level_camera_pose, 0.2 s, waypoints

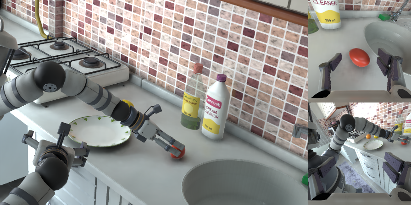R -184 635 1078, -13 23 96, 95 29 6, 120. L 149 828 1457, 84 53 12, 25 -17 -95, 95. Camera 878, 4 42 91, 100 -10 0
R454659520487523596595529506120 L537707614584553512525483405095

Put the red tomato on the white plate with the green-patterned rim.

L542712615584553511524482405056
